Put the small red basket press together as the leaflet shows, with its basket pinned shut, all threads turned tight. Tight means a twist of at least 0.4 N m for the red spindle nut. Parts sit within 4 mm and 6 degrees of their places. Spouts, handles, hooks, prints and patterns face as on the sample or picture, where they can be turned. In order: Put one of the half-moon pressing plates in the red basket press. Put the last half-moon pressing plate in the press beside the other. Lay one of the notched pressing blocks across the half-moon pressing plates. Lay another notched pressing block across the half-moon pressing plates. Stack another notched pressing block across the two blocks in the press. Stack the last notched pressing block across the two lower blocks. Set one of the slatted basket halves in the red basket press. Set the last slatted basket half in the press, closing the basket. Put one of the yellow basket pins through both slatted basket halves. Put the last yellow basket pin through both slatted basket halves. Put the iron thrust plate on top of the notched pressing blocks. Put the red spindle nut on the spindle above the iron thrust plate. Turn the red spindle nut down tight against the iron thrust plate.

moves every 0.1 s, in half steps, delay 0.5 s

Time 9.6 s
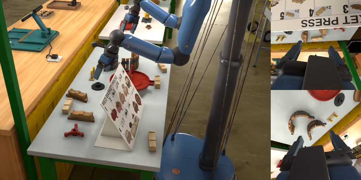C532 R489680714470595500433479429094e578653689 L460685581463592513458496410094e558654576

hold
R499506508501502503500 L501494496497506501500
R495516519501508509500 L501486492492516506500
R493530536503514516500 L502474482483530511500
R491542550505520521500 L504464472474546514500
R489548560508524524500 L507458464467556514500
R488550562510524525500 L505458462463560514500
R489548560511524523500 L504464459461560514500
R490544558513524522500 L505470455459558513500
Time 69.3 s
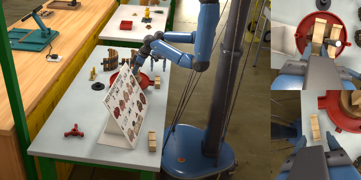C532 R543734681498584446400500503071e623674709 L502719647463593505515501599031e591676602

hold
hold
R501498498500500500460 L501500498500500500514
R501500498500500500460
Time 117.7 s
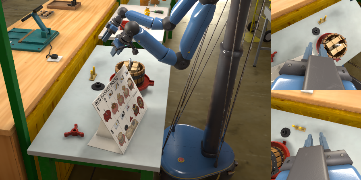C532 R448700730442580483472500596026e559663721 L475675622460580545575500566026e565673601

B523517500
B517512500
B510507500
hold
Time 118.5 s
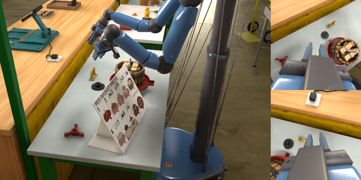C532 R425701718443580484472500596026e537663709 L451676610460580545575500566026e542673589

hold
hold
hold
hold
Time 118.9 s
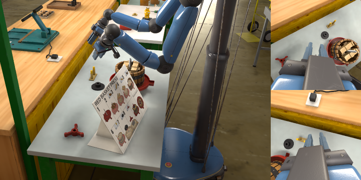C532 R426700718442580483472500596026e536663709 L452675610460580545575500566026e542673589

R507506492500502500527
R511516481
R520532462500504500500
R529544449500506500500
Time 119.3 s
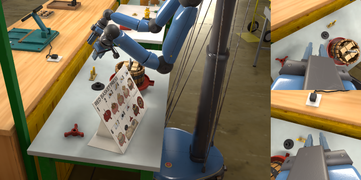C532 R425701718443580483472500596026e536663709 L451676610460580545575500566026e542673589

R534552442500506500500
R532552441499506502500
R529546449499506502500
R526536458500506500500
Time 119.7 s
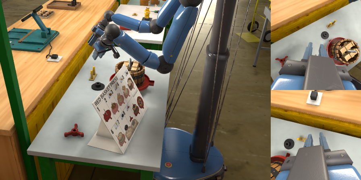C532 R427703715442580484473500596028e537664707 L452675610460580545575500566026e542673589

R517526470
R509516482
R503506492
hold
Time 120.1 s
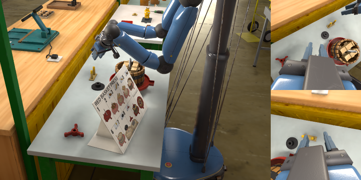C532 R434714703441580487478500598053e546669702 L452675610460580545575500566026e541673589

hold
R496514499
R490530499499502502500
R486544497
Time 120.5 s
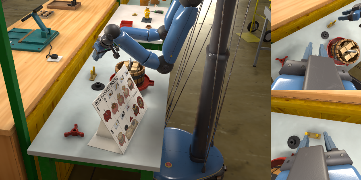C532 R437719697441580488480500598053e551671699 L452675610460580545575500566026e542673589

R482552496
R482552496
R484546496
R490536499
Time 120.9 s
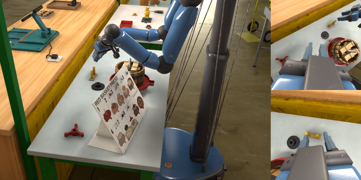C532 R436722697441580488480500598053e551671699 L452675610460580545575500566026e542673589

R492522499
R497512501
R500502500
hold
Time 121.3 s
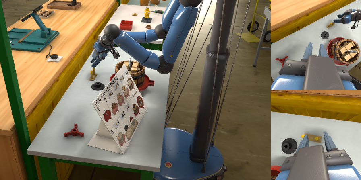C532 R432733696440579488481500598053e546669699 L452675610460580545575500566026e542673589

hold
R500500500500500500460
R500500500500500500460
R500500500500500500460
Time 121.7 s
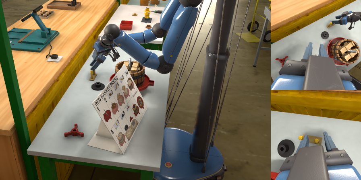C532 R431737696440579488481500598053e542667699 L452675610460580545575500566026e542673589

hold
R500498500500500500460
R500498500500500500470
hold
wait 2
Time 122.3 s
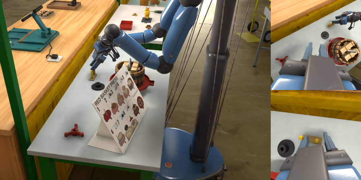C532 R431737696440579488481500598045e542667699 L452675610460580545575500566026e542673589

hold
R500484500
R500466500
R500450500
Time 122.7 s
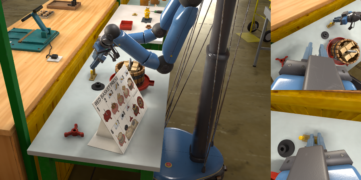C532 R431737696440580488481500598013e542667699 L452675610460580545575500566026e542673589

R503440497500498500500
R514440479500492500500
R527444461500486500500
R540454436500478500500
R547462415500470500500
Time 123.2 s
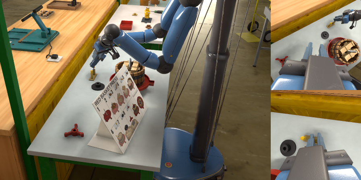C532 R431732696440580488481500598013e543668699 L452675610460580545575500566026e542673589

R550464409500466500500
R550464408500466500500
R550466408500466500500
R550466408498466499500
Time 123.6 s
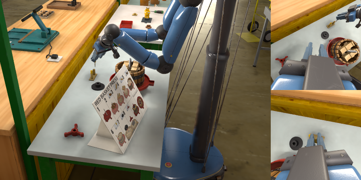C532 R435720690441579484474500596013e548670698 L452675610460580545575500566026e542673589

R550464408498466499500
R553464406498466499500
R556466410500466500500
R559468413500466500500
